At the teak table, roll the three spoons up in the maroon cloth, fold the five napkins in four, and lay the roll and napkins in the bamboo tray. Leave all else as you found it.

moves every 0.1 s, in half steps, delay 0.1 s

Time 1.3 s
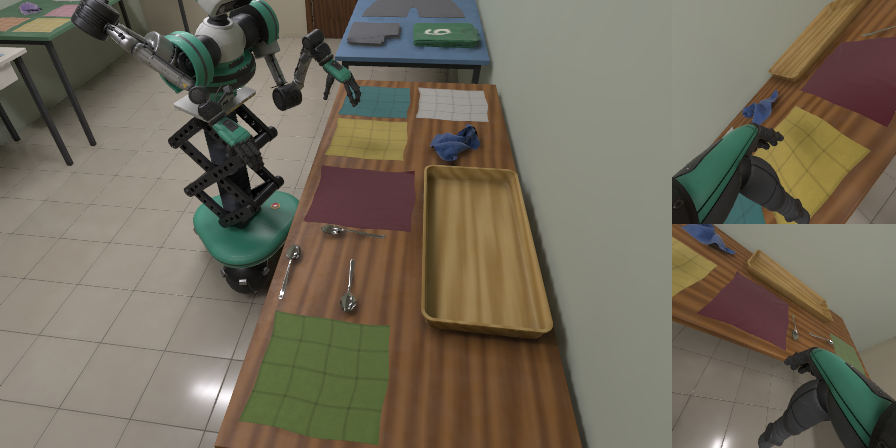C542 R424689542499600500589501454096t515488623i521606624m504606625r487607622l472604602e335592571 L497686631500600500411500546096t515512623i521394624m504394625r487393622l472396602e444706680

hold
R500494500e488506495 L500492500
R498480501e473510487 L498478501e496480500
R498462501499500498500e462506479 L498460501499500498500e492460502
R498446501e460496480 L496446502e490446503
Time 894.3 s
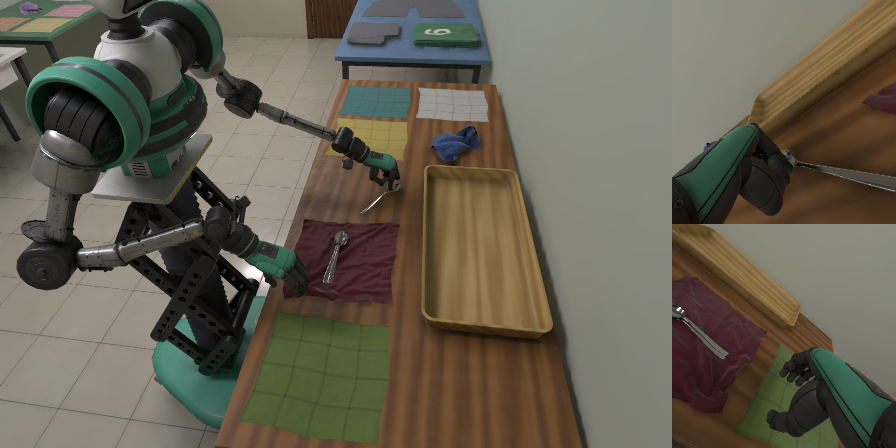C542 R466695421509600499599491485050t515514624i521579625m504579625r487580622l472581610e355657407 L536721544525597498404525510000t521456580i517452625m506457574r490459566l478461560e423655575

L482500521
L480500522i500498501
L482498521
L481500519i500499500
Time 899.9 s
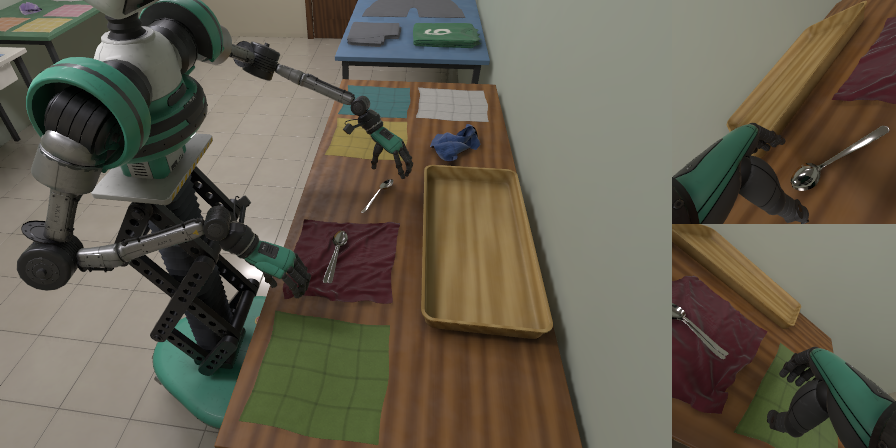C542 R466695421509600499599491485050t515514624i521579625m504579625r487580622l472581610e355657407 L536709550505600497417506555094t515508624i521401626m504397625r488397622l472398604e439633590

L496504500t500497500i500499499r500505500l500501501
L494504501m500505500r500504500
L494504501t500496500i500500498m500505500r500505500l500502501
L494504501i500503498m500505500r500504500l500504502
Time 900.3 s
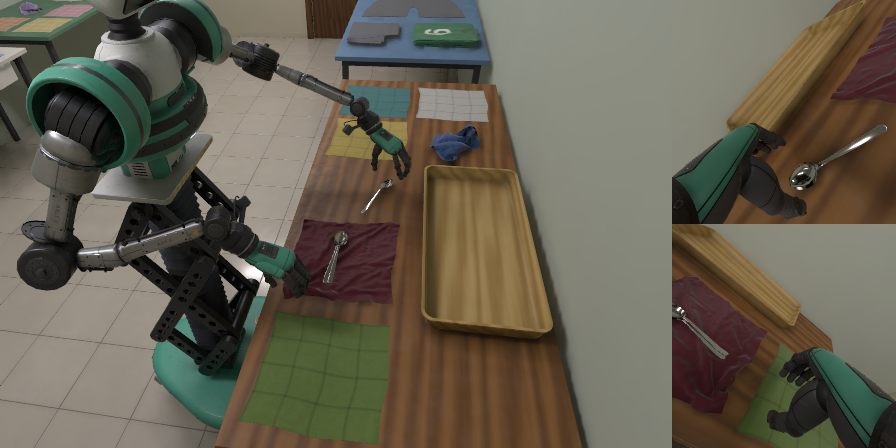C542 R466695421509600499599491485050t515514624i521579625m504579625r487580622l472581610e355657407 L535710550505600496417506555084t515502624i521405627m504402625r488403622l472401605e439634590

L494506501t500495500m500505500r500505500l500505502
L494506501t500496500i500501499m500505500r500504500l500505502
L494506501t500495500i500505500m500505500r500505500
L494508501t500496500m500505500r500504500l500505501
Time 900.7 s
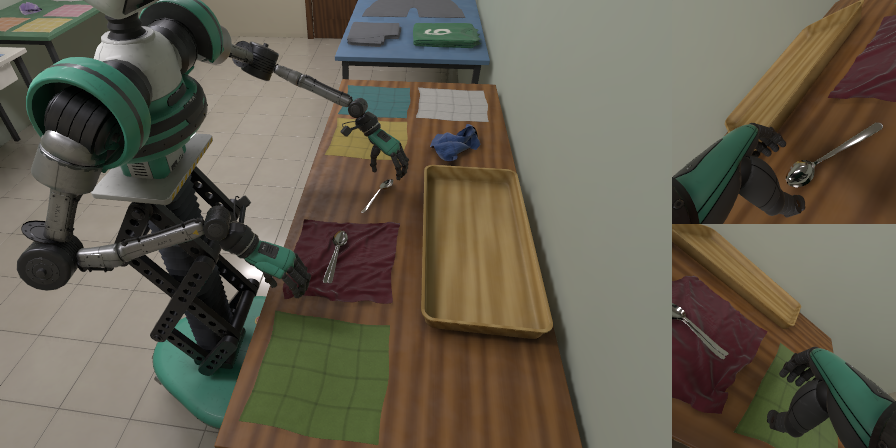C542 R466695421509600499599491485050t515514624i521579625m504579625r487580622l472581610e355657407 L534711550505600496417506555074t515497624i521408625m504408625r488409622l472407608e438634591

L494508501t500496500i500505500m500505500r500505500l501506501
L496508500t500496500i500505500m500505500r500505500
L496506500t500496500i500505500m500505500r500505500l500505500
L496508500t500496500i500505500m500505500r500504500l500504500
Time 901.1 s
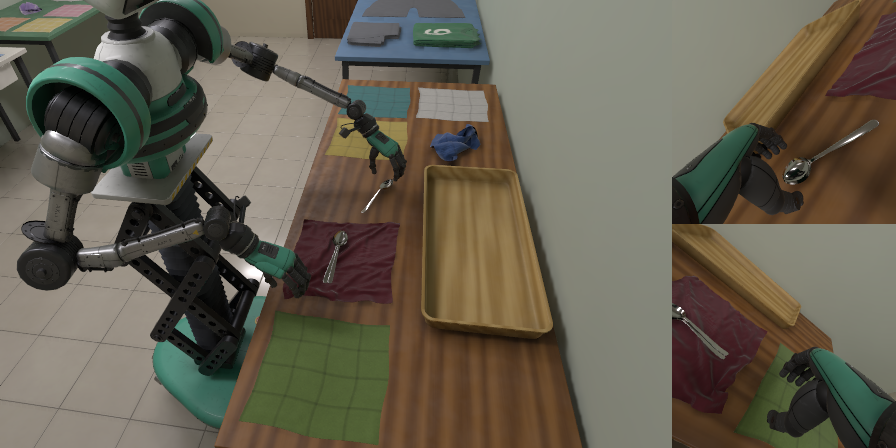C542 R466695421509600499599491485050t515514624i521579625m504579625r487580622l472581610e355657407 L533712550505600496417506555064t515492624i521413625m504414625r488415622l473413609e437634591

L495508503t500496500i500505500m500505500r500505500l500505500
L496508502499500498500t500496500i500505500m500505500r500505500l500504500
L498506501t500496500i500505500m500505500r500505500l500505500
L497506499t500496500i500505500m500505500r500504500l500504500
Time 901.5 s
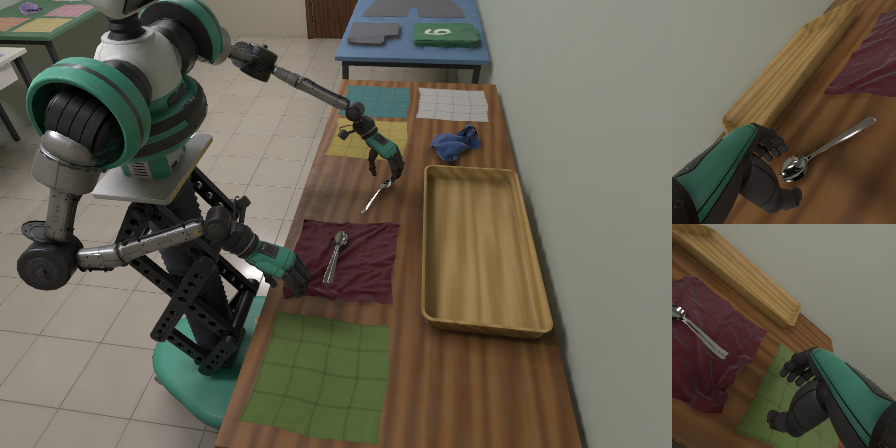C542 R466695421509600499599491485050t515514624i521579625m504579625r487580622l472581610e355657407 L532714551505600496417507555053t515487624i521420625m504420625r488421622l473419609e437635591

L497508499t500496500i500504500m500504500
L500508500t500496500i500503500
L500508500t500496500i500503500
L500508500t500489498i500506499m500503499
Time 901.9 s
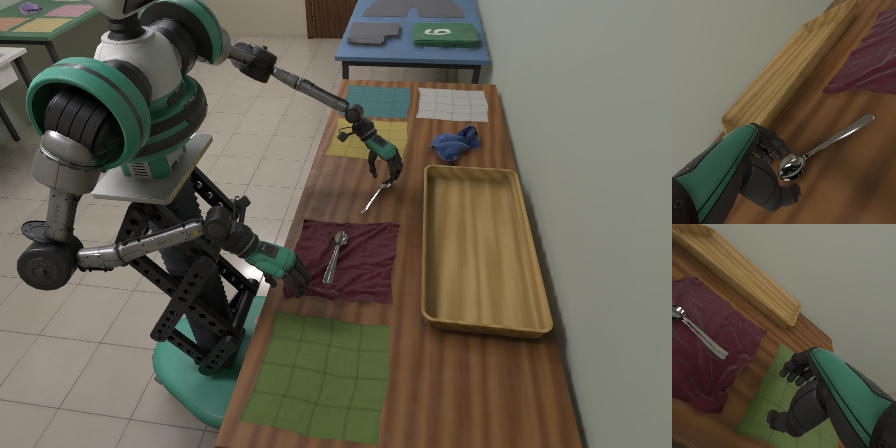C542 R466695421509600499599491485050t515514624i521579625m504579625r487580622l472581610e355657407 L531716551506600496417507555043t515483624i521425625m504425625r488424622l473423609e437635590

L500510500t500498500i500502500m500501500
L500512500t500501500i500498500
L500512500m500499501
L500512500i500498500
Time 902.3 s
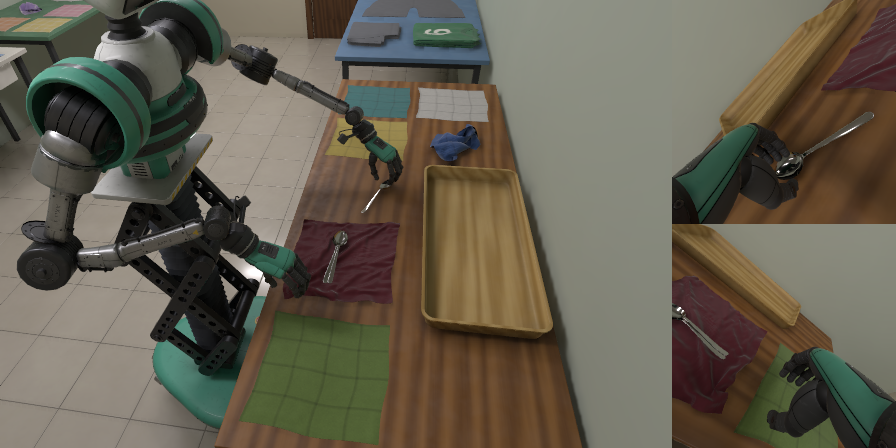C542 R466695421509600499599491485050t515514624i521579625m504579625r487580622l472581610e355657407 L532718551506600496417507555036t515478624i521428625m504427625r488424622l473423609e437636589

L500510500
L500508500t500501500
L499506498
L500506500
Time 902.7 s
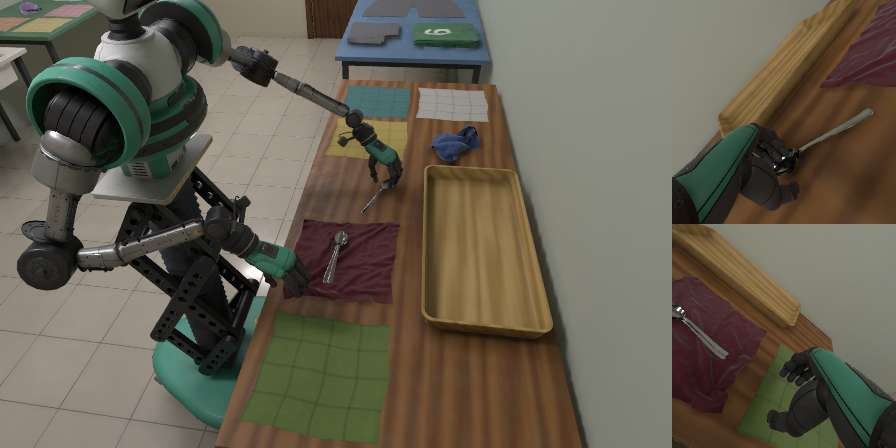C542 R466695421509600499599491485050t515514624i521579625m504579625r487580622l472581610e355657407 L532720551506600496417507555040t515480624i521426625m504426626r488424622l473423609e437637588

hold
hold
Li500499500m500499500
L500498500r499500500l500499500
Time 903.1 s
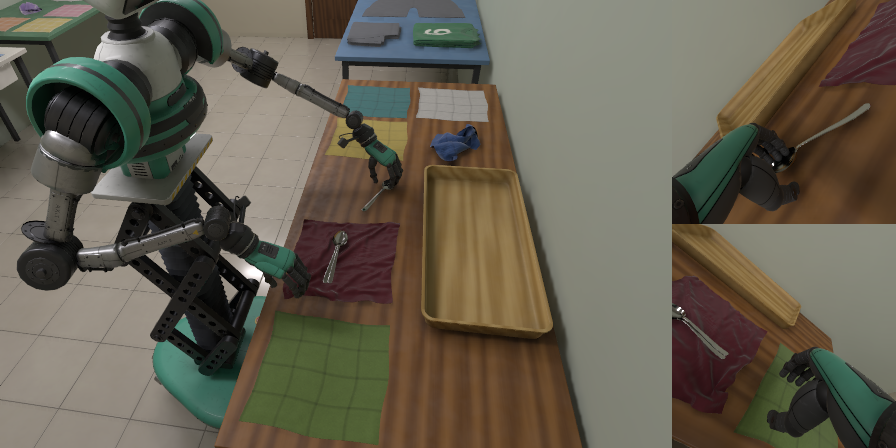C542 R466695421509600499599491485050t515514624i521579625m504579625r487580622l472581610e355657407 L532721551506600496417507555040t515481624i521426625m504426626r488425622l473423609e437638588

L500494500t500501500r499499500
L500490500m500499500
L500488500t500502500i500499500m500499500r500499500l500499500
L501490497
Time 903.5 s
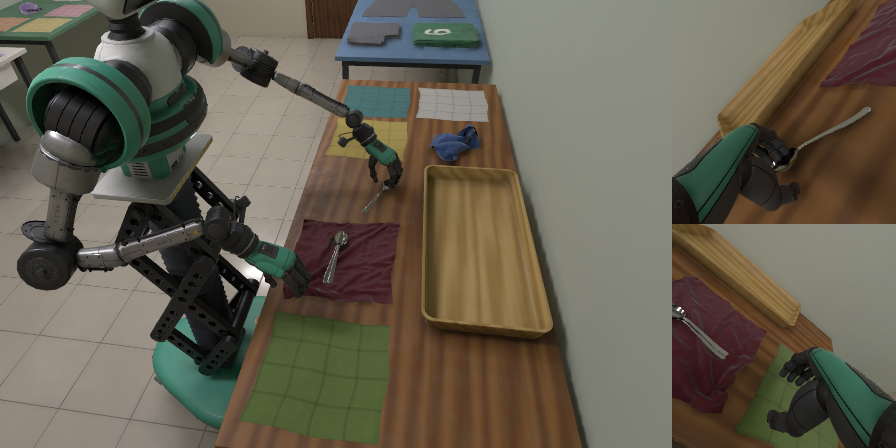C542 R466695421509600499599491485050t515514624i521579625m504579625r487580622l472581610e355657407 L532720551506600496417507555042t515481624i521425625m504425626r487424622l472422609e437637588

L503492496t500502500i500498500m500498500r500499500l500498500
L504494495
L507496492r500498500
L510500488t500501500i500499500
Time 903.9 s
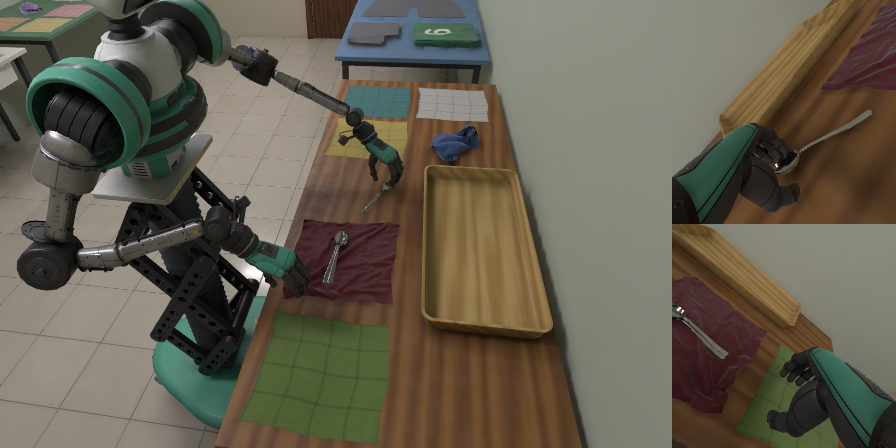C542 R466695421509600499599491485050t515514624i521579625m504579625r487580622l472581610e355657407 L532718550506600496417507555045t515483624i521423625m504423626r487423622l472421609e437637589

L511500487t500502500i500499500m500499500l500499500
L511500490
L507500492t500501500
L504502495
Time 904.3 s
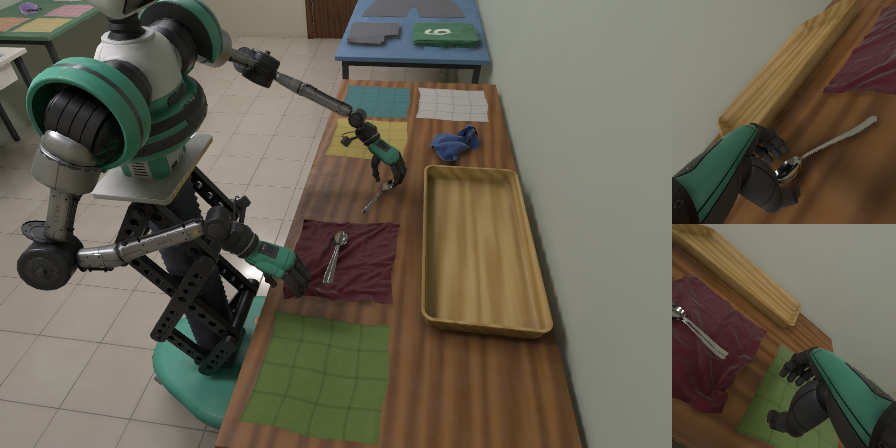C542 R466695421509600499599491485050t515514624i521579625m504579625r487580622l472581610e355657407 L534718548506600496417507555048t515485624i521422625m504422626r487422622l472420609e439638587

L502502499
L500506500
L500508500
L500510500
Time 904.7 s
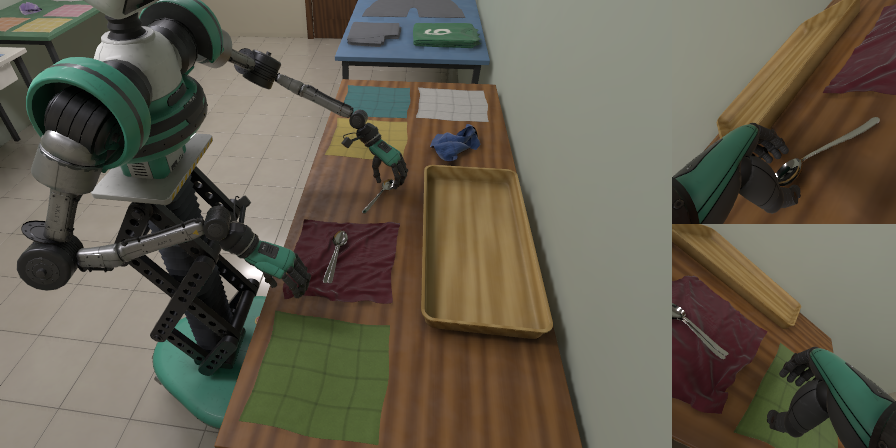C542 R466695421509600499599491485050t515514624i521579625m504579625r487580622l472581610e355657407 L535719547506600496417507555048t515485624i521422625m504422626r487422622l472420609e439638586

L500510500
L500508500
L500506500
hold
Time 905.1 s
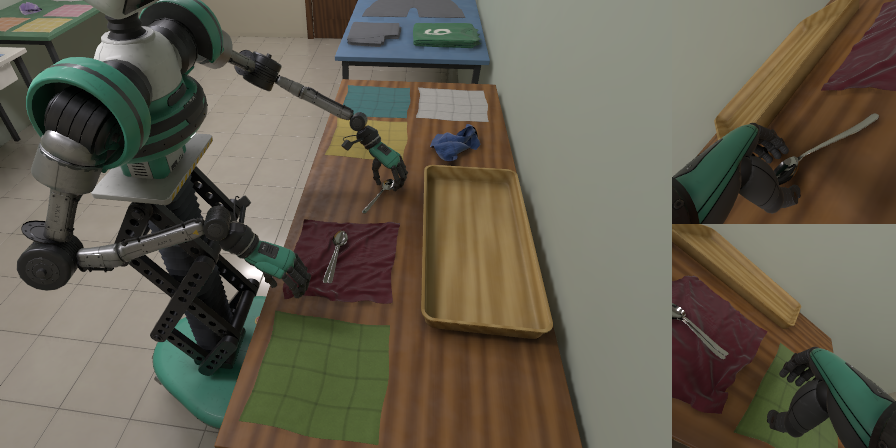C542 R466695421509600499599491485050t515514624i521579625m504579625r487580622l472581610e355657407 L535721547506600496417507555048t515485624i521422625m504422626r487422622l472420609e440639585

hold
Lm500501499r500501500l500501500
Lt501495500i500502500m500502499
Lt501490499i500505499m500503499r500503500l500503500
Lt501486498i500507499m500504499
Lt501487498i500507499m500504500
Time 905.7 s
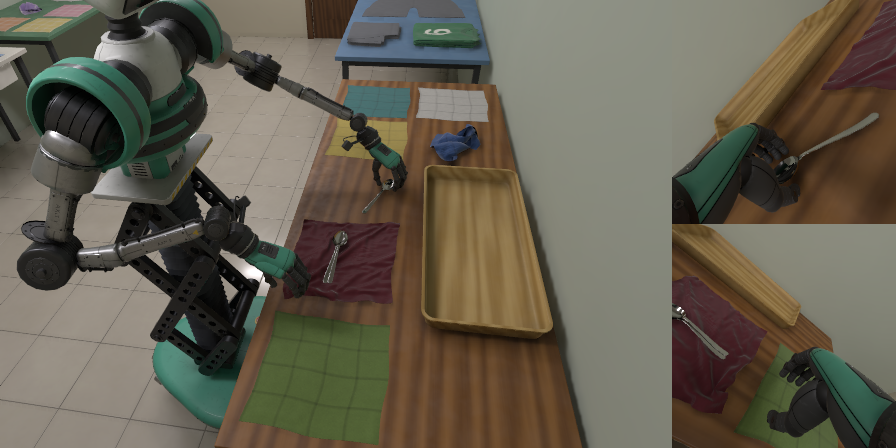C542 R466695421509600499599491485050t515514624i521579625m504579625r487580622l472581610e355657407 L535721547506600496417507555042t515481624i521424625m504424625r487423622l472421609e440639584

Lt499505501i500499501m500500501
Lt499507502i500498501m500500501r500502500l500502500
Lt499504501i500499500
Lt500501500i500502500m500503500r500503500l500503500
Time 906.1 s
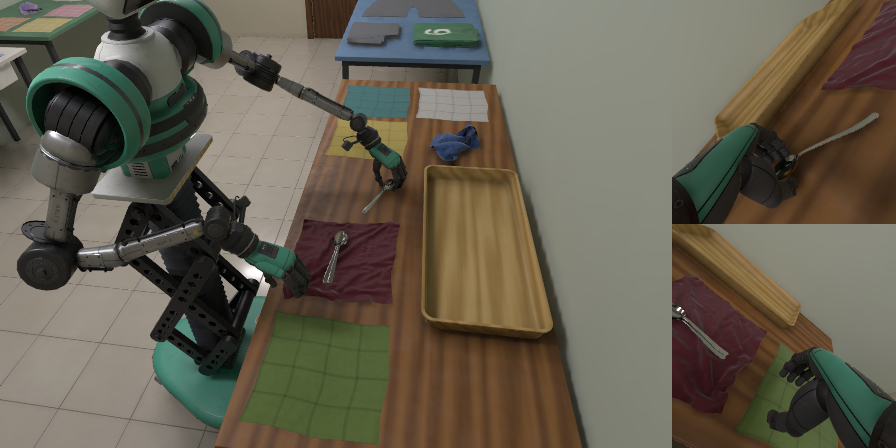C542 R466695421509600499599491485050t515514624i521579625m504579625r487580622l472581610e355657407 L535721547506600496417507555036t515477624i521427625m504426625r487425622l472423609e440639584

Lt500497500m500501500
Lt501492499i500504500m500502500
Lt501487497i500506499m500503499
Lt501487497i500506499m500504499r500505500l500505500
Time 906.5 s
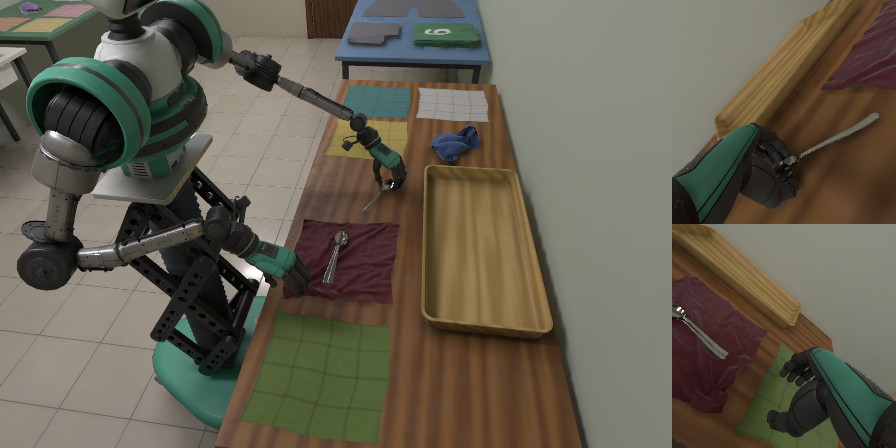C542 R466695421509600499599491485050t515514624i521579625m504579625r487580622l472581610e355657407 L535721547506600496417507555032t515475624i521429625m504427625r487428622l472426609e440639584

Lt500492498i500505499r500506500l500506500
Lt500495499i500504499m500503499r500506500l500506500
Lt500496500i500504500m500503500r500504500l500504500
Lt500496499i500503500r500503500
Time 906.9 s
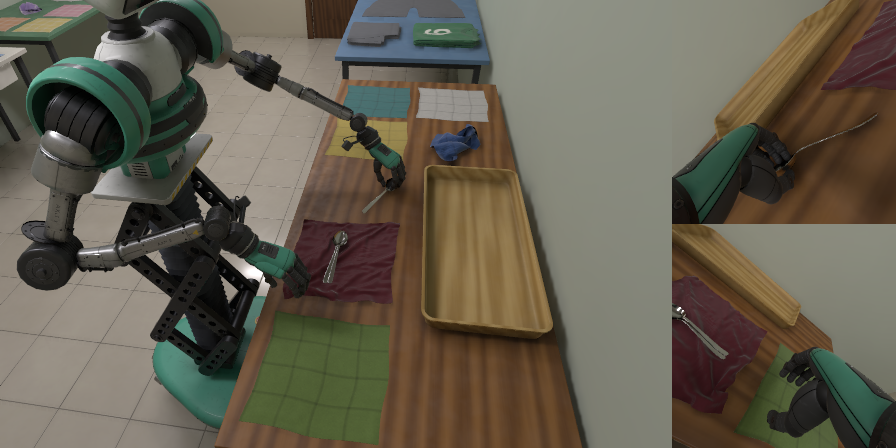C542 R466695421509600499599491485050t515514624i521579625m504579625r487580622l472581610e355657407 L535721547506600496417507555016t516464622i521435624m504431624r487433622l472431609e440639584

Lt500496499i500503500m500503500l501503500
Lt500495499i500504499m500503500r501503499l501503500
hold
Lt500496499i500503499m500502500l500502500
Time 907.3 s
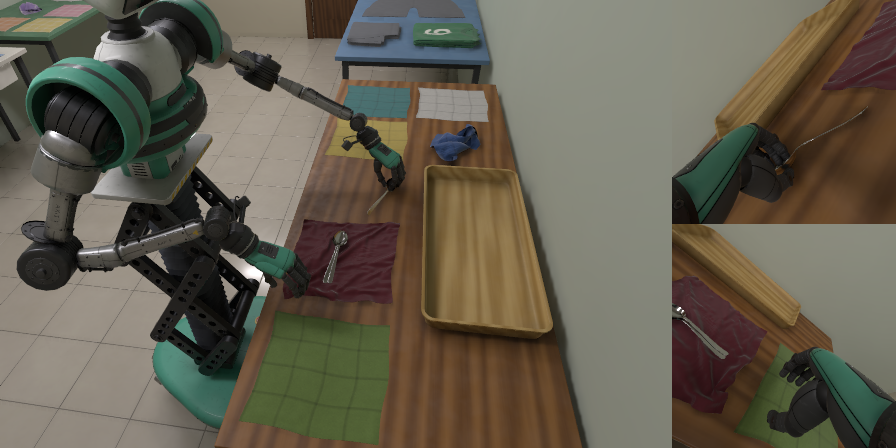C542 R466695421509600499599491485050t515514624i521579625m504579625r487580622l472581610e355657407 L535721547506600496417507555010t516461621i521439624m504435624r487434622l473435609e440639584

Lt500496499i500503500m500502500l500502500
Lt500495499l500502500
Lm500502500r500501500
Lt500489496i500506498m500503499r500502499l500501500
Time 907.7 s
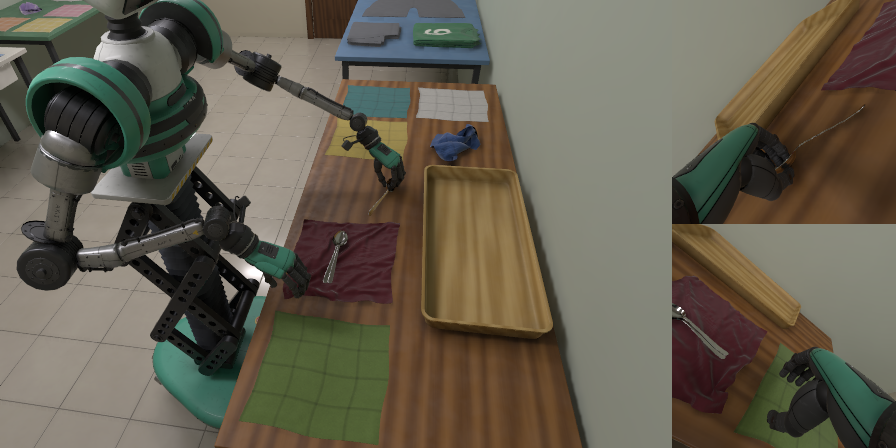C542 R466695421509600499599491485050t515514624i521579625m504579625r487580622l472581610e355657407 L535721547506600496417507555007t517460622i521440624m504438624r488435621l473438609e440639585

L500500500t501487495i500507498
L500498500499500498500t501486494i499509497m500504499r500503499l500502500
Lt500488495
L497498499499500498500i499510497l500502500
